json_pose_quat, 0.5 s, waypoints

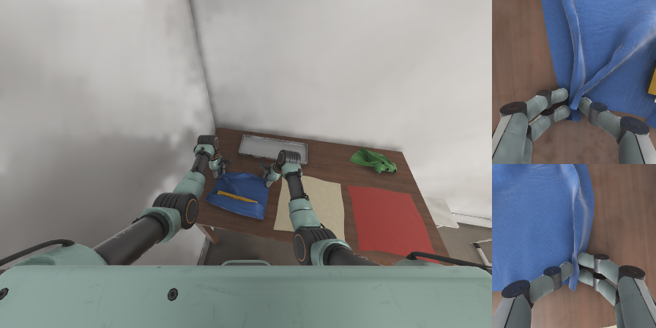R 542 -100 817, 13 30 -95, 97 -21 7, 4, tips 0 -9 141, 12 12 144, -12 11 143. L 580 135 815, -3 -10 -99, -98 20 2, 10, tips 0 14 142, 12 -16 144, -12 -12 143. Base. Head 0 55. Camera 126 0 1558, 57 0 -82, 0 -100 0
{"right": {"position": [0.542, -0.100, 0.817], "rotation": [0.076, -0.765, -0.623, -0.145], "gripper": 0.004, "thumb": [0.000, -0.009, 0.141], "index": [0.012, 0.012, 0.144], "middle": [-0.012, 0.011, 0.143]}, "left": {"position": [0.580, 0.135, 0.815], "rotation": [0.044, 0.633, -0.772, 0.027], "gripper": 0.010, "thumb": [0.000, 0.014, 0.142], "index": [0.012, -0.016, 0.144], "middle": [-0.012, -0.012, 0.143]}, "base": [0.000, 0.000, 0.000], "head": [0.001, 0.959]}

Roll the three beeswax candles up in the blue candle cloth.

{"right": {"position": [0.549, -0.100, 0.815], "rotation": [0.059, -0.767, -0.620, -0.152], "gripper": 0.000, "thumb": [0.000, -0.002, 0.139], "index": [0.012, 0.004, 0.142], "middle": [-0.012, 0.003, 0.142]}, "left": {"position": [0.586, 0.133, 0.813], "rotation": [0.041, 0.633, -0.772, 0.029], "gripper": 0.000, "thumb": [0.000, 0.001, 0.139], "index": [0.012, -0.004, 0.142], "middle": [-0.012, -0.002, 0.142]}, "head": [0.002, 0.959]}
